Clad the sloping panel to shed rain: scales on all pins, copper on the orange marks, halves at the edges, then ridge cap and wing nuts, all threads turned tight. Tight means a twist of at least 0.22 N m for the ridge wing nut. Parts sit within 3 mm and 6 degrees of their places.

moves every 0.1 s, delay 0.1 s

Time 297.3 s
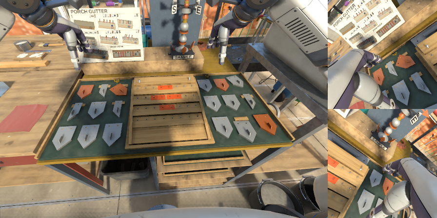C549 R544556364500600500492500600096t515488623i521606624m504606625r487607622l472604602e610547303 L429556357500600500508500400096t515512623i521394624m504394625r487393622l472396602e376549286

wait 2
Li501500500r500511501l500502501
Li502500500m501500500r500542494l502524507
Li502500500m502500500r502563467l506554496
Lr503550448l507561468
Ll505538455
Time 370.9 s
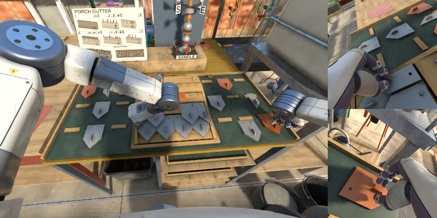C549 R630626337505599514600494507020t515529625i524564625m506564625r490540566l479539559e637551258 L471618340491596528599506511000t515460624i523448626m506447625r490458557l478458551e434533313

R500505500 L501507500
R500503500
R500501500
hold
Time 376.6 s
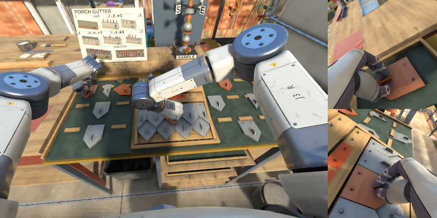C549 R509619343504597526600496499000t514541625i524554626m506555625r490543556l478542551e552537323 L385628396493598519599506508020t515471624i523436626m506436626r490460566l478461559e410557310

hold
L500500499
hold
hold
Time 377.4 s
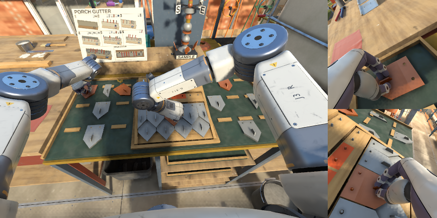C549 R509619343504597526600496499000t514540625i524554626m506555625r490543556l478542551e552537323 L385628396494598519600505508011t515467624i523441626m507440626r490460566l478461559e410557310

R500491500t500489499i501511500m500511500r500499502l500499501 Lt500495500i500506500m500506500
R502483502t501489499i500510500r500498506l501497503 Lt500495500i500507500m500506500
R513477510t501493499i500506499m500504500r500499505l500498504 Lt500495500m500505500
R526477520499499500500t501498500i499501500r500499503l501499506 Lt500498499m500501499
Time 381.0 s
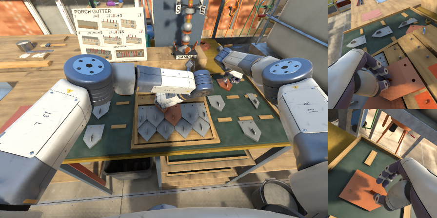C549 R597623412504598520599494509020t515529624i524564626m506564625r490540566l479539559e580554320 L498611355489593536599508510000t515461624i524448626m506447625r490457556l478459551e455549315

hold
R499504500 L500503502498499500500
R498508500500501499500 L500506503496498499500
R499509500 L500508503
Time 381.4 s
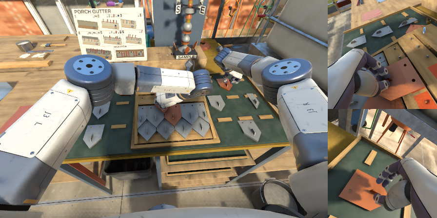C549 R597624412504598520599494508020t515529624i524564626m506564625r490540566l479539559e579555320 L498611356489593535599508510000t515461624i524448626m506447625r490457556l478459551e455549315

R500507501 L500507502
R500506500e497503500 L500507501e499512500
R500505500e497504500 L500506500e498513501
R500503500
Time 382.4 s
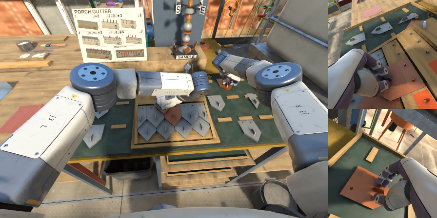C549 R596627412505598520599493508020t515529624i524564626m506564625r490540566l479539559e577558321 L498615356490594533599507511000t515461624i524448626m506448625r490457556l478459551e455554315

R500504500t500505500i500493499m500495500 Lt500502500i500498500m500498500
Rt500505500i500493499m500495500 Lt500504500i500495500m500496500
R500501500t500504500i500494500m500495500 L500497500t500510500i500487500m500489500r500501502l500501501
Rt500505500i500495500m500495500 L500487500t500511500i500488500m500488501r501503503l501503503e500488501
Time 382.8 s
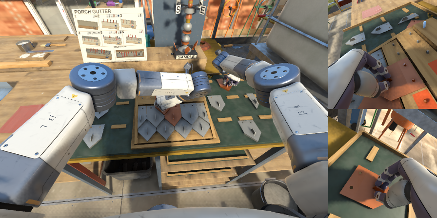C549 R596628412504598520600494508007t515535625i524556625m506558625r490540566l479539559e576559321 L498615356490594533599507511002t515463624i524446626m506446625r490457556l478459551e455554315

Rt500505500i499500500m500495500 L491481497499500500500t500506500i499493500m500492501r500502506l501502505e489479501
Rt500503500m500496500 L474482490498500500500t500501500m500498500r500501504l501501503e473477503
Rt500506497i499495498m500499499r500500499 L458490482497500500500t500498500i500501500m500501500r500500503l500500502e455478502
Rt501513494i499492497m500496497r500500497l501501498 L449498479496500499500r500500502l500500502e449475499
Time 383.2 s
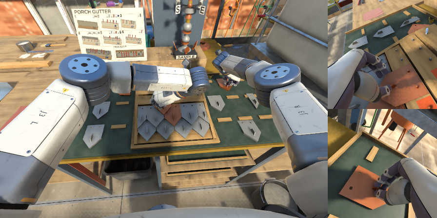C549 R596628412504598520600494508001t515538625i523554626m506553626r490540566l479539559e576559321 L493609354490594532599507511022t515472624i523435626m506435625r490460561l479461555e450548316

Rt502517493i498490497m500493496 L446505477496500499500r500500502e453469495
Rr500500497l501500497 L445507476495500500500r500500502l501500502e456465491
R501495500m499494497r500500497l500500498 L445507475495500500500r500500502l501500502e456474489
R501485500l500500498 L445507476495500499500r500500502e448490487
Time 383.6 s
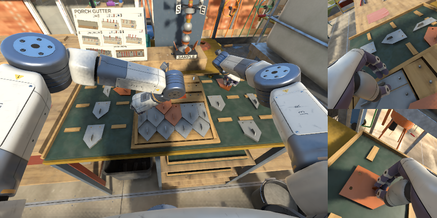C549 R596628412504598519600494508000t515539624i523552626m507553625r490540563l479539557e577558321 L470610344491596527599507510020t515470624i524436626m506436625r490460564l479461558e427534313

R494473496r500500497l500500498 L444508475495500499500r500500502e446501485
R481467487501500500500 L445508476496500500500l500500501
R470467478502500500500r500501497l500501498 L445508476496501500500
R464472472503500500500 L446507475496501500500
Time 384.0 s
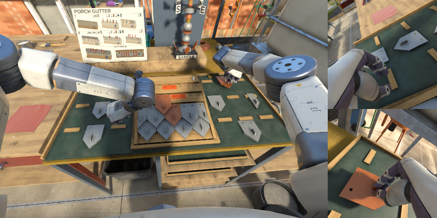C549 R593620410504598520600494508000t515539624i523552626m506553624r490540560l479540554e582551319 L450613335492597521599506509020t515470624i524436626m506436625r490460566l479461559e410534307

R460476470503500500500r500501498l500501498 L446508475496500500500
R458478470503500500500 L446508476496500500500
R457478470r500501498l500501498 L453513480496500500500
R457478469502500500500 L466521485497500500500
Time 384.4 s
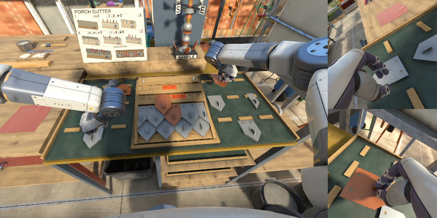C549 R578610399504597524600494508000t515539624i523552626m506553624r490541557l478541552e588539316 L428616325493598516599506508020t515470624i524436626m506436625r490460566l479461560e390534296

R458479469503500500500 L481521491
R459481470 L492512497
R457485470502501501500 L498504500500500500500
R455491468503501501500
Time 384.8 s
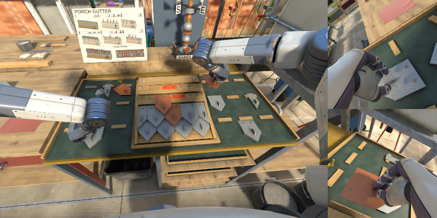C549 R561601387505596528599493507000t515539624i523552626m506553624r490542556l478542551e588531315 L418623321493599514600506507020t515470624i524436626m506436625r490460566l479461560e382537290

R454498467503500500500e481492505 L500500500
R454504467502500500500
R454507468502500500500
R454508468503500500500
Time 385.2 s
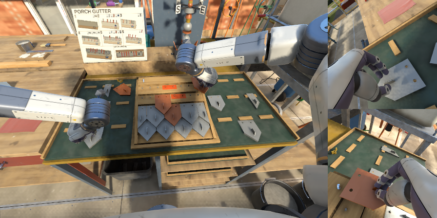C549 R543599374505595532600493507000t515539624i523552626m506553624r490542556l478542551e581528317 L418623321493599514600506508020t515470624i524436626m506436625r490460566l479461560e382537290

R456508468503500500500
R456509468502500500500i498490496m500495498r499501500e464498507
R463514474502500500500e464496505
R475521485e472503505
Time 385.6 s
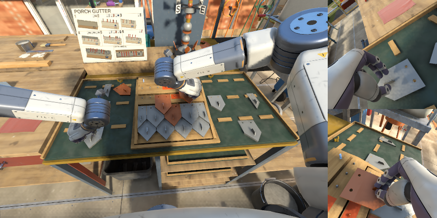C549 R525603361505593535600492506000t515539624i524552626m506553624r490542556l478542551e568529320 L418623321493599514600506508020t515470624i524436626m506436625r490460566l479461560e382537290

R488521494e485509504
R497512499500500501500
hold
hold
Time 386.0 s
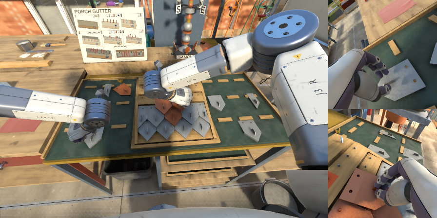C549 R518610357505593537600493506000t515539624i524552626m506553625r490543556l478542551e560531321 L418623321493599514600506508020t515470624i524436626m506436625r490460566l479461560e382537290

hold
hold
hold
R500504500502504500500 L500504500
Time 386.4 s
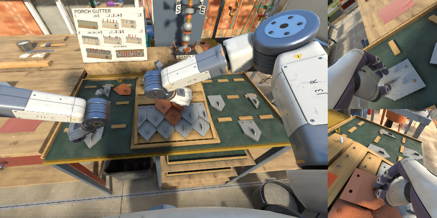C549 R518610357504593537600493506000t515539624i524552626m506553625r490543556l478542551e561531322 L418623321493599514600506508020t515470624i524436626m506436625r490460566l479461560e382537290

R501507499504508500500 L499507500500499499500
R500508500503507500500 L499508500
R500507501 L499507500
R500508501 L500506500
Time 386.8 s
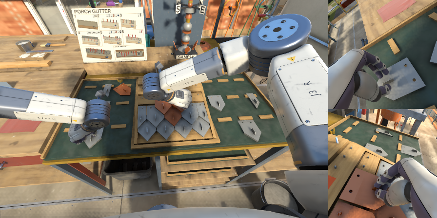C549 R518612357507592539600493498000t515539624i524552626m506553625r490543556l478542551e559533322 L418626321494599514600505508020t515470624i524436626m506436625r490460566l479461560e382539291

R500507501 L500506499
R500504500
hold
hold
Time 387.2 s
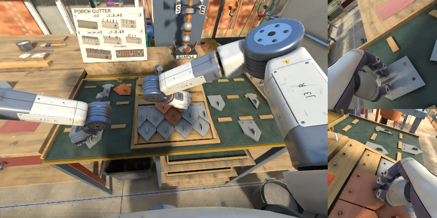C549 R518614358507592539600493498000t515539624i524552626m506553625r490543556l478542551e558535323 L418628321494599514600505508020t515470624i524436626m506436625r490460566l479461560e382540291

hold
R500501500t502508497i498495498m500497498 L501501501t500495500i500507500m500505500
Rt500501500i500500501m500499500 L501503501
Rt500498500i500502500m500502500 L501503501t500495500i500507499m500505500e503497503
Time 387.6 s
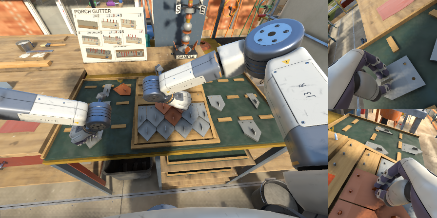C549 R518615357507592539600493498000t515539624i524552626m506553625r490543556l478542551e558535323 L418628321494599514600505508014t515468624i524439626m506438626r490460566l479461560e382540291

R500499501t500496500i500504500m500504500 Lt500495500i500507499m500505500e502496502
R500492501t500490500i500512499m500510500r500499502l500499501 Li500506500m500505500
R503483501t500490500i500513500m500509500r500498504l501497503 Lt500495500i500504500m500505500
R517478505498499500500t500495500i500508499r500499503l501498505 Lt500495500i499499499m500505500
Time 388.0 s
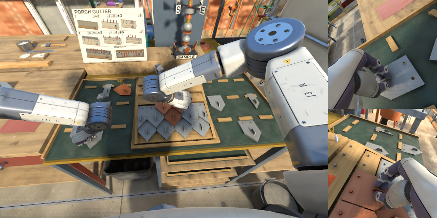C549 R518613358507592539600493499013t515532624i524560625m506560625r490542557l478541552e558534323 L418629321494599514600505508003t515463624i525446626m506444625r490460566l479461560e383540292

R535480510495499500500i500502500r500499506 Lt500495500m500505500
R549487514493498500500i500499500l500500502 Lt501494498i499506499m500501499r500500499
R556494516492498500500r500499505l500500502 Lt501488495i499509498m500504497r500500497l501499498
R557498516492497500500r500500502 Lt502483492i498512496m499508495
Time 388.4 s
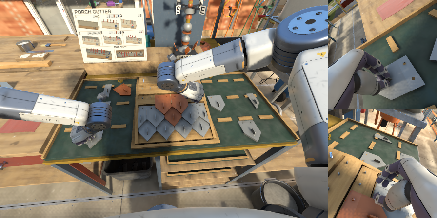C549 R536606362506595532600493502020t515529624i524564625m506564625r490540564l478539556e575528318 L418629321494599514600505508000t515460625i524447626m506446625r490460565l479461559e383540292

R556499516493497500500r500500502l501500502 L500499500i497510496r500500497l501500497
R556504516493498500500 L500490500t502483493i497510496r500500497l501500497
R555511515493498500500l501500502 L502479501501500500500r500500497
R551522514494498500500 L514472508502500500500r500500497l500500498
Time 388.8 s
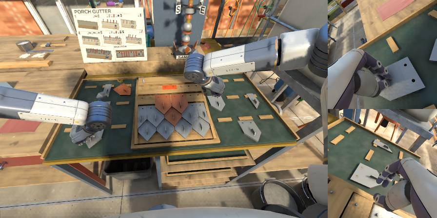C549 R556607367505597523600494505020t515529624i524564625m506564625r490540566l479539558e588528314 L419626321494599514600505508000t515460624i524448626m506447624r490460562l479461556e383539292

R544531512495498500500l500500501e523522493 L528470515503500501500r500500497l500500498
R531537509496499500500e514526498 L540474522503500501500
R519536506497499500500 L547479525503500501500r500499498l500499498
R507522503 L549483526504500501500
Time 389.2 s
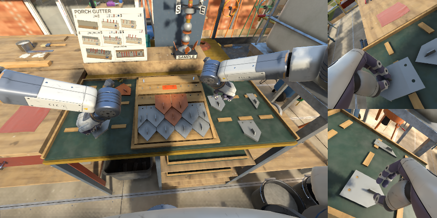C549 R572621371504599515600495508020t515529624i524564625m506564625r490540566l479539559e597538311 L433614329493598518599506509000t515460624i525448626m506447625r490460558l479460553e393533299

R502508500 L548484525504500501500e548487525
R499500499 L548484524504500501500m500507497r499499499l500499499e552481521
L549485525505500501500e552486518
L550489526505500501500e549496516
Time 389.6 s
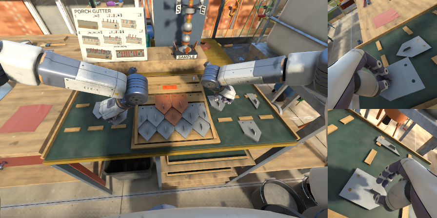C549 R573623372504599516599494509020t515529624i524564625m506564625r490540566l479539559e598539311 L450609338491597523599507509000t515460624i525448626m506447625r490459557l478459552e409529306

L550492527504500501500r500499499l500499499
L550494527504501501500
L547497525504501501500
L535508519504500500500
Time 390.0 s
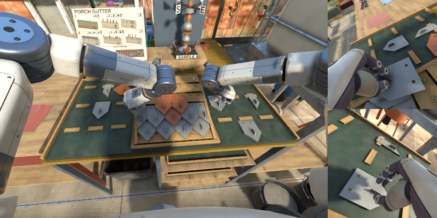C549 R573623371504599515599494509020t515529624i524564625m506564625r490540566l479539559e597539311 L470606349490595528599508509000t515460624i525448625m507447625r490458556l478458551e429529312

L521518514503500500500
L508516507
L501507503
Lt503483494i496510496r500499500
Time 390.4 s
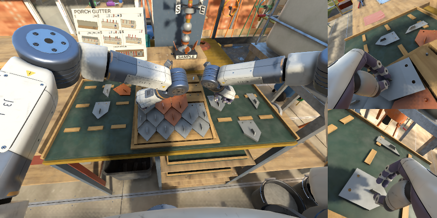C549 R573623371504599515599494509020t515529624i524564625m506564625r490540566l479539559e597539311 L478611354489595531599508510000t515460624i525448625m507447625r490458556l478458551e441534314

hold
hold
R501504500500501500500 L500500500499497499500
R500507500499501499500e499509502 L499501501498494499500
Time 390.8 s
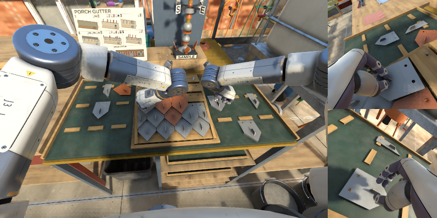C549 R573623372504599516599494508020t515529624i524564625m506564625r490540566l479539559e597539311 L478611354489595531599508510000t515460624i523448626m507447625r490457556l478458551e440534314

R500508500499501499500e500513502 L498502501498493499500
R500507501e501512501 L499502501498493499500
R501506500e503508499 L500504501
R500505500 L500507501
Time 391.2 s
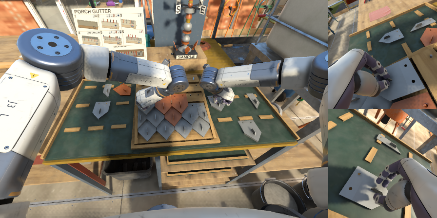C549 R573626372505599515600494507020t515529624i524564625m506564625r490540566l479539559e598543312 L477612354488596527598507519000t515460624i523448626m507447625r490457556l478458551e441537314

R500504499 L499508501
L499508501
L500505501
hold
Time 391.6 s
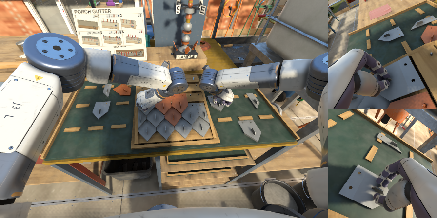C549 R573627372505599515600494507020t515529624i524564625m506564625r490540566l479539559e598544312 L477614355488596527598507519000t515460624i523448626m507446625r490457556l478458551e441538315

hold
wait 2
R500500501 L500496500
L500490499
L500485499
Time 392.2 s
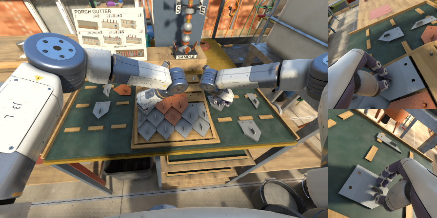C549 R573627372505599515600494507020t515529624i524564625m506564625r490540566l479539559e598544312 L477614354488596527598507519000t515460624i523448626m507446625r490457556l478458551e441538315

L500485498
L500493498
L500501499
L500505501
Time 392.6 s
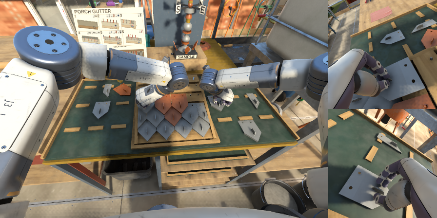C549 R573627372505599515600494507020t515529624i524564625m506564625r490540566l479539559e598544312 L477609354488596527598507519000t515460624i523448626m507447625r490457556l478458551e441535314

hold
hold
hold
L501502499500501501500
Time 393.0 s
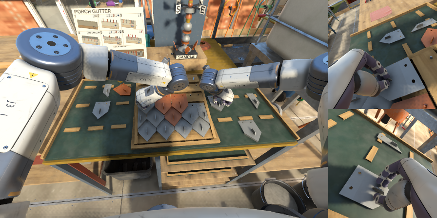C549 R573627371505599515600494507020t515529624i524564625m506564625r490540566l479539559e598544312 L477611354488596527598507519000t515460624i523448626m507447625r490457556l478458551e441536314

L501505500499502502500
L501507501499502501500
L500507502
L500507501
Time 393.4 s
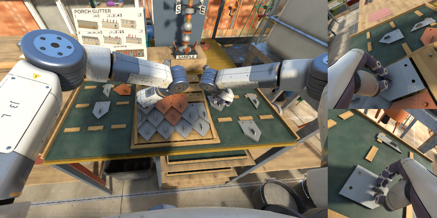C549 R573627372505599515600494507020t515529624i524564625m506564625r490540566l479539559e598544312 L477612354487596526598509517000t515460624i523448626m507447625r490457556l478458551e442537315

L500507501e498508501
L500505500e498507501
Le499505501
L500500500
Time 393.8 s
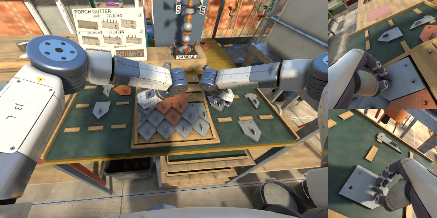C549 R573628372505599515600494507020t515529624i524564625m506564625r490540566l479539559e598544312 L477615355487596526598508517000t515460624i523448626m507447625r490457556l478458551e442540315

hold
hold
R500502500t500504500i500495500m500496500 L500500500t502492497i499506498m499504498
R500503501500500501500 Lt500499500i500501500m500501500
Rt500504500i500495500m500496500 Lt500502500i500498500m500498500
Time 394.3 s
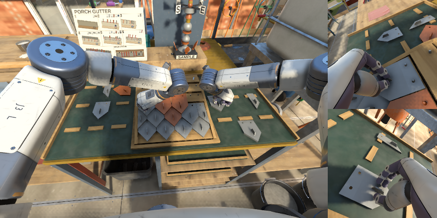C549 R573628372505599515600494507016t515531624i524562626m506562625r490540566l479539559e598544312 L477615355487596526598508517000t515461624i523448626m506446625r490457556l478458551e441540315

R500501500t500504500i500494500m500496500 L500499500t500504500i500496500m500495500
Ri500495500m500496500 L500491500t500510500i500488500m500489500r500501502l500501501
Rt500504500i500494499m500496500 L497482500i500487500m500491500r500502504l501502505
Rt500504500i500494499m500496500 L484479501499501500500t500505500i500493499r500501503l500501503
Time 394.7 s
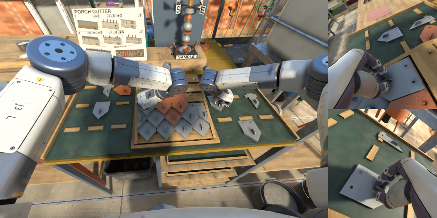C549 R573628372504599515600495507007t515535624i524556626m506558625r490540566l479539559e598545312 L477614355487596526598508517009t515466625i523443626m507441625r490457557l478458551e441539315

Rt500504500i500496500m500496500 L469481503498501500500m500499500r500501506l501502504
Rt500499500i499501500m500496500 L457489504497502499500i501501500l501502503
Rt500503499i499498499m499500500 L450497504497502499500r500501505
Rt500509497i498495498m500498499r500500498l500500499 L447505504497502499500r500500502l500500502
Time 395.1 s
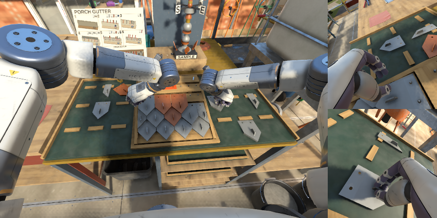C549 R573628372504599515600495507001t515537625i524553626m506553625r490540566l479539559e598545312 L467607356488596524598508515020t515471625i523436625m507436625r490459563l479461556e431534313

Rt501516494i498492497m500496497r500500497l501500497 L448508504497502499500r500500502
Rt502517494i498492497m500494497 L448511504497502499500l500500501
R500498500i498491497m499494497r500500497l501501497 L450512503497502499500l500500501
R500489500r500500497 L449513503497501500500
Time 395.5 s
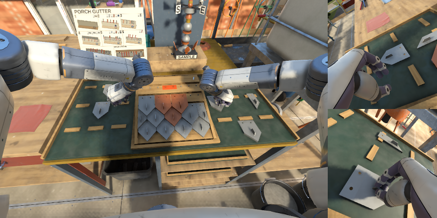C549 R573629372504599515600495507000t515539624i523552625m507553624r490540564l479539557e598545312 L446609357491597521599507512020t515471625i524436626m507436625r490460566l478461558e414533309

R499477500l500500498 L450513503497501500500
R493463497501500500500r500500497l500500498 L449514504497502499500
R486453493502500500500 L452515503497502499500
R476451489504500500500r500501497l500501498 L464520502
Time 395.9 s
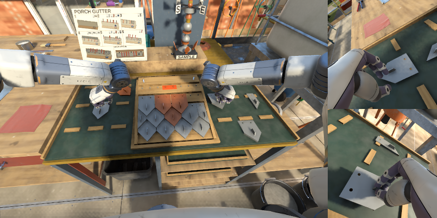C549 R572621371504599515600495507000t515539624i524552626m506553624r490540560l479540554e599541310 L426615358492598516599507509020t515471625i524436626m507436625r490460566l478461559e400535303

R468458486505500500500 L479524501499501500500e494509498
R460474483506500499500 L492518501
R453489480507500499500r500501498l500501499 L498507501
R449500478507500500500e468497516
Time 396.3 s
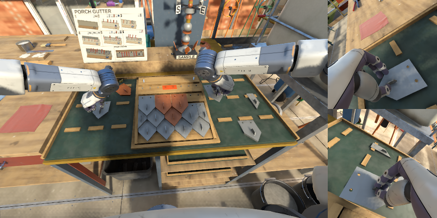C549 R560604366505597522600494507000t515539624i524552626m506553624r490541558l478541552e597533311 L416623359493599514600506508020t515471625i524436626m507436625r490460566l478461559e396538301

R450506479507500500500e463494516
R463515485505500500500i498491496r500501499l500501499e466495513
R479521493504500500500e475503510
R492517499
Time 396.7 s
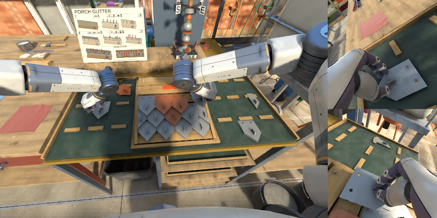C549 R541606359505595531599492506000t515539624i524551626m506553624r490542556l478542551e583531317 L415623359493599514600506508020t515471625i524436626m507436625r490460566l478461559e396538301

hold
hold
hold
hold
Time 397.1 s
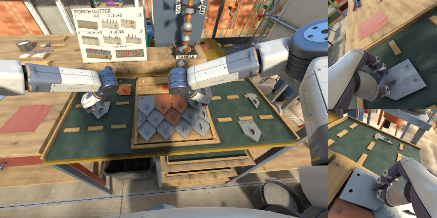C549 R539610358505594533600492506000t515539624i524551625m506553624r490542556l478542551e580533318 L415623359493599514600506508020t515471625i524436626m507436625r490460566l478461559e395538301

hold
R501503501500504501500 L500505502499499499500
R501506501499508502500 L500508503
R501507501 L500509502
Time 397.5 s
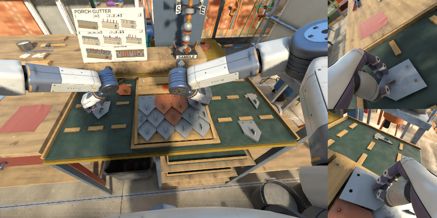C549 R539611359505594533600493504000t515539624i524551625m506553624r490542556l478542551e580533318 L415624359493599514600506508020t515471625i524436626m507436625r490460566l478461559e396538301

R500507501500503501500 L500508501
R500507501 L499507500
R500507501 L499506499
R500504501
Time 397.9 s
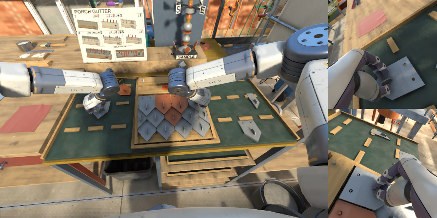C549 R539614359506595532600495498000t515539624i524551625m506553624r490542556l478542551e579536319 L415627360493599513599505508020t515471625i524436626m507436625r490460566l478461559e396541302

R500502500 L500501500
hold
hold
hold
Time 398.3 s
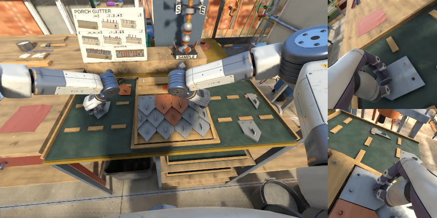C549 R539615359506595532600495498000t515539624i524551625m506553624r490542556l478542551e579536319 L415628360493599513599505508020t515471625i524436626m507436625r490460566l478461559e396541302

Rt501508497i498496498m500497498 L501502500t500494500i500506500m500505500
Rt501500500i500500501m500499500 L501503500500500499500
Rt500498500i500502500m500502500 Lt500494500i500506500m500505500
R500498500t500496500i500504499m500504500 Lt500495500i500506500m500505500
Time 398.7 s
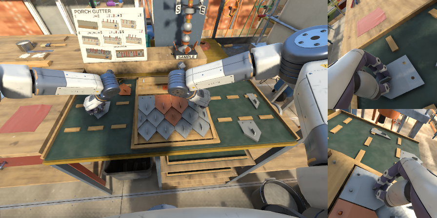C549 R539615359506595532600495498000t515538624i524553626m506553625r490542556l478542551e579536319 L416628360494599514600505508010t515466625i524441626m507440625r490460566l478461559e397541302

R500491500t500491500i500508499m500510500r500499502l500499501 Lt500495500i500506500m500505500
R502483501t500491500i500513500r500498506l501497503 Lt500495500i500507499m500505500
R515480503500499500500t500495500i500510500r500499505l501498506 Lt500495500i500502499m500505500
R531482506499499500500t500499500i500504500r500499503l501499504 Lt501497499i499504499m500501500
